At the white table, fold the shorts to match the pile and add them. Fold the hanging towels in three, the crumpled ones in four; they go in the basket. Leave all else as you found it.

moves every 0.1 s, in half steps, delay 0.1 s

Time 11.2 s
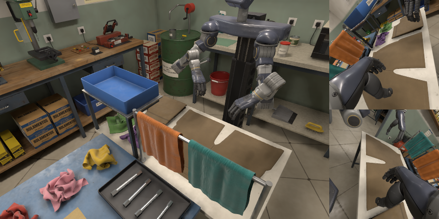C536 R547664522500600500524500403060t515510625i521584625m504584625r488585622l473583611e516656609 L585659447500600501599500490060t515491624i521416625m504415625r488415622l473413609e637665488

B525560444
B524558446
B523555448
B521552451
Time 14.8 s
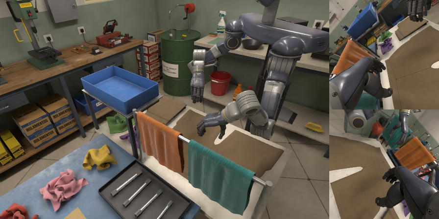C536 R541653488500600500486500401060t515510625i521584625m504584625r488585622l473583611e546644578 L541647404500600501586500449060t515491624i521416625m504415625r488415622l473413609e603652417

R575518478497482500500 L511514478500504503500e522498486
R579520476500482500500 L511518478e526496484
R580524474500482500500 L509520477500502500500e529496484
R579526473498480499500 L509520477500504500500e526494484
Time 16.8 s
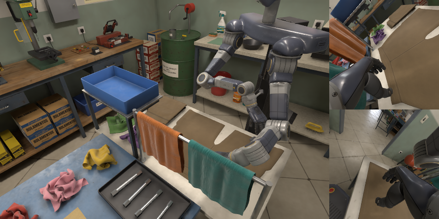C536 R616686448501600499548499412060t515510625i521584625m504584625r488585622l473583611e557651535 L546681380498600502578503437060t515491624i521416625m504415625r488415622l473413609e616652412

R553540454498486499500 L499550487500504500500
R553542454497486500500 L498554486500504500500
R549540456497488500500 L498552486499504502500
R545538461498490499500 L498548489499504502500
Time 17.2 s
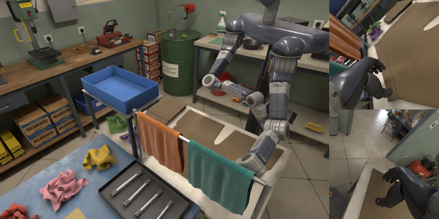C536 R628695438501600499557498418060t515510625i521584625m504584625r488585622l473583611e564648523 L545693377499600502576502435060t515491624i521416625m504415625r488415622l473413609e615651411

R537530470498492499500 L497538493500504500500
R527522480 L498526496
R513510489498498499500 L500512500
L500502503497500500500
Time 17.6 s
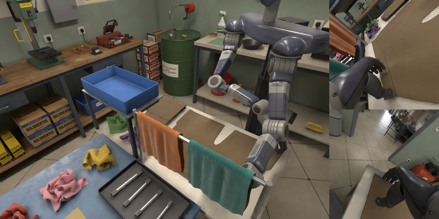C536 R635701432501600499561498421060t515510625i521584625m504584625r488585622l473583611e570646515 L544701375498600502574503433060t515491624i521416625m504415625r488415622l473413609e613650410

hold
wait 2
L502498501
hold
R500500503
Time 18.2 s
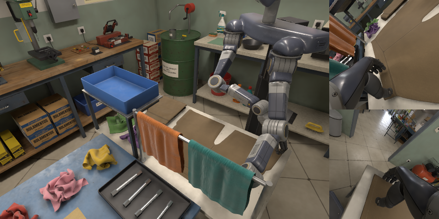C536 R635701431502600498561498421060t515510625i521584625m504584625r488585622l473583611e571646514 L544701375498600501574502433060t515491624i521416625m504415625r488415622l473413609e613650410

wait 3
R500502503 L500500503
R502506504 L500504503
R501510506 L500510503
R500514507e498498499 L503514502
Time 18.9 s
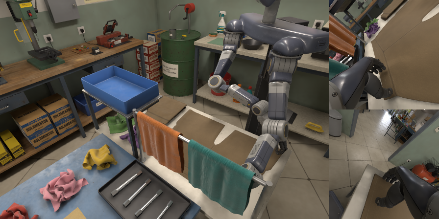C536 R635702432502600498561498421060t515510625i521584625m504584625r488585622l473583611e571646515 L544702375498600501574502433060t515491624i521416625m504415625r488415622l473413609e613650410

R500516507e498500499 L503514502
R501514506 L500514503
R503512507 L500510503
R502508504 L502506501
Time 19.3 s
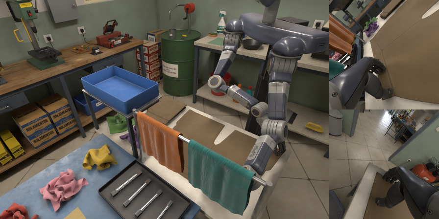C536 R635705433502600498561498421060t515510625i521584625m504584625r488585622l473583611e571647515 L544705375498600501574502433060t515491624i521416625m504415625r488415622l473413609e612650411

hold
hold
Rt501504500i500496500m500496500r500496500 Lt501495500i500504500m500504500r500504500l500506500
Rt501505500i500495500m500495500r500495500l499503498 Li500505500m500505500r500505500
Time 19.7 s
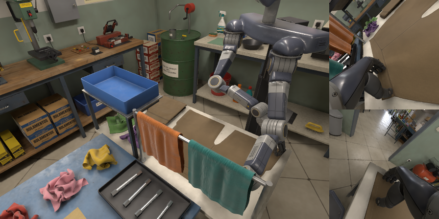C536 R635706433501600498561498421060t514510624i521584625m504584625r488585622l473583611e571647515 L544706375498600501574502433060t515491624i521416625m504416625r488415622l473413609e612650411

Ri500495500m500495500r500495500 Lt500495500i500505500m500505500r500505500l500506500
R502504504t501505500i500495500m500495500r500495500 Lt500495500i500505500m500505500r500505500l500506500
Rt501505500i500495500m500495500r500495500l499503498 Lt500495500i500505500m500505500r500505500l500506500
Rt501505500i500495500m500495500r500495500l499503498 Li500505500m500505500r500505500l500506500
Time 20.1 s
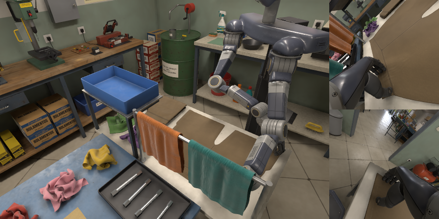C536 R635706433501600498561498421052t514511624i521578625m504579625r488579622l473583611e571647515 L544706375498600501574502433053t515488624i521421626m504420625r488421622l472421609e612650411

Rt501505500i500495500m500495500r500495500l499508498 Lt500495500i500506500m500505500r500505500l500506500
Rt501505500i500495500m500495500r500495500 Lt500495500i500506500m500505500r500505500l500506500
Rt501505500i500495500m500495500r500495500 Lt500495500i500506500m500505500r500505500l500505500
Rt501505500i500494500m500494500r500495500 Lt500495500i500506500m500505500r500505500l500505500
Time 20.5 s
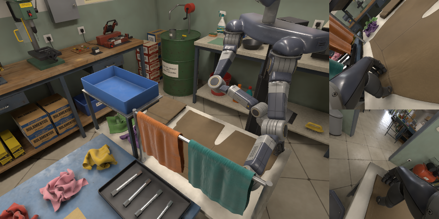C536 R635706433501600498561498421044t514514624i521572626m504573626r488573622l473588609e571647515 L544706375498600501574502433044t515485624i521427626m504425626r488427622l472429609e612650411

Rt501506500i500494500m500494500r500495500 Lt500495500i500507500m500506500r500505500l500505500
Rt501501500i500494500m500494500r500495500 Lt500495500i500507500m500506500r500505500l500505500
Ri500493500m500494500r500495500 Lt500494500i500508499m500506500r500505500l500505500
Ri500493500m500494500r500495500 Lt500494500i500508499m500506500r500505500l500504500
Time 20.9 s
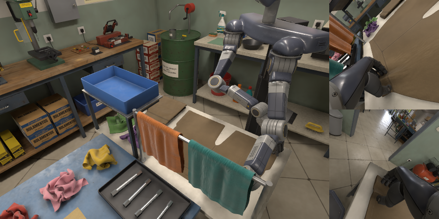C536 R635706433501600498561498421036t514515624i521567626m504566626r488566622l472591609e571647515 L544706375498600501574502433034t515481624i521433626m504431626r488434622l472436609e612650411

Ri500492499m500494499r500494500 Lt500494500i500507500m500506500r500505500l500505500
Ri500491499m500494499r500494500 Lt500494500i500506500m500506500r500505500l500505500
Ri500492499m500494500r500494500 Lt500493500i500506500m500506500r500505500l500505500
Ri500493499m500495500r500494500 Lt499493499i500507499m500506499r500505500l501505500
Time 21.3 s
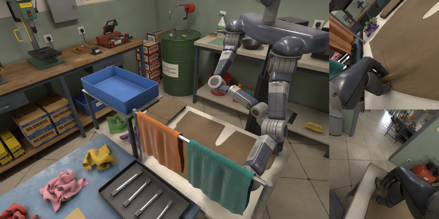C536 R635706433502600498561498421029t514514624i521559626m504559625r488559622l472591609e571647515 L544706375498600501574502433022t516476625i521441626m504437626r488440622l472442609e612650411

Ri500493499m500495500r500494500 Lt499492499i500507499m499507499r500505500l501505500
Rm500495500r500494500 Li500506499m499506499r500506500l500505500
Ri500495500m500495500r500494500 Lt499495500i500505499m500505500r500506500l500505500
Ri500496499m500494500r500495499 Lt499494500i500505499m500505500r500506500l500503500
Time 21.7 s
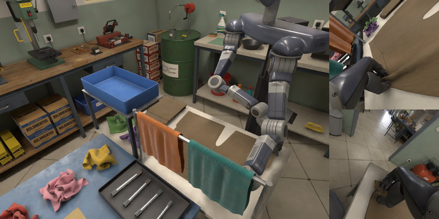C536 R635706433502600498561498421022t514515624i521551625m504553626r488552622l472591609e571647515 L544706375498600501574502433009t516470624i521448626m504445625r488446622l472448609e612650411

Rt501505500i500499500m500499499 Lt499498500i499505499m500505500
Rt502521497i499493497m500496497l500499500 Lm500506500r500503499
Rt504536490i498486493m501492495 Lt500494499i499502500m500502499
Rt505543484i498480490m501489495l500498501 Lt501478494i499509497m501505497
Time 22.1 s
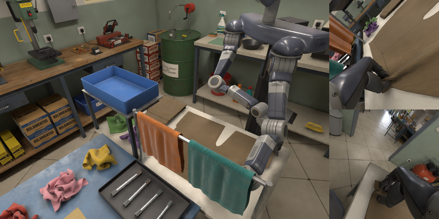C536 R635706433501600498561498421014t514519624i521547624m504549625r488547621l472590609e571647515 L544705375498600501574502433007t515471625i521450625m504448626r487452622l472451609e612650411

Rm501490496l500497501 Lt503464486i498516493m501508495
Ri497482490 Lt505456477i498522488m501512493
Rt505536484i497481489m500491495l501499500 Lt505457477m501513493
hold
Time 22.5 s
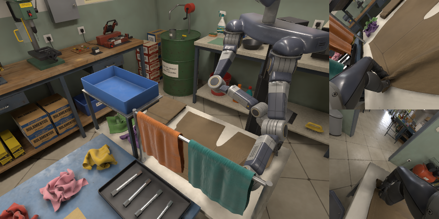C536 R635706433502600498561497421000t515529623i520545624m505544624r488547621l472587610e571647515 L544706375498600501574502433002t516467625i522450625m503449626r487453621l472451609e612650411

Rt505537484 Li497525488
Ri497481489l500499500 Lt505459478
Rt505537483
hold
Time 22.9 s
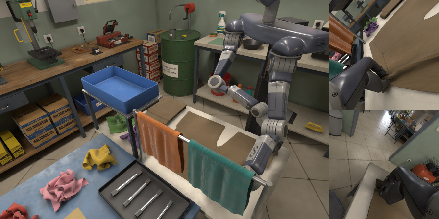C536 R635706433502600498561497421000t515531623i521546624m504545624r488547621l473587610e571647515 L544706375498600501574502433002t516466624i522449626m504449625r487453621l472451609e612650411

hold
R499494504l500499500 L502498504t504458478
R499482504498498499500 L502492504500500497500
R498466506495498496500 L499484504498498496500
R496454509495498494500 L498474506495498496500m501513493
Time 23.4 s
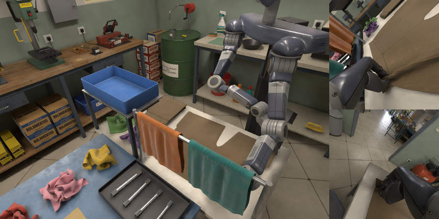C536 R634704433502600498562497421000t515532623i521547625m504545624r488547621l473585610e570647516 L544705375499600501574502433002t516466625i522449626m504449626r487453621l472451609e612650411

R492448511495498494500 L497470508494498495500e506496495
R491446513495496494500 L495470506495498494500
R489448515495496494500i497478488 L494472508496498495500t505457478i496525487
R487450515495496494500 L493474510495498496500
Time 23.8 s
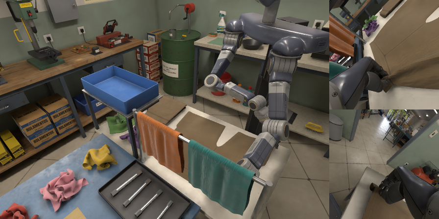C536 R633693435507600494563491423000t515533623i521547625m504545624r488547621l473585610e566647519 L543700376503600497575496434001t516466625i522449626m501450625r487453621l472451609e613650410

R482452519495496496500 L490472510494498495500
R479450522495498496500e473494520 L489472512495498494500m504513494
R477452525495498494500e471496523 L488472513496498495500
R473456527495496494500e474500528 L487474515495498496500t505457477
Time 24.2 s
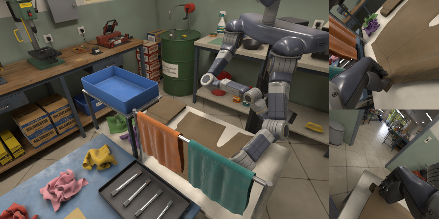C536 R629683438510599490564485425000t515533623i521548625m504545624r488547621l473585610e560647524 L541694378507600494576491435001t516466625i522449626m501450626r487453621l472451609e612650410

R470458528496496495500 L487476515495498496500m504513493
R470460528496498495500 L484478515494498495500
R469464529495498496500 L484480515495498494500
R469466529494496495500 L485480517496498495500
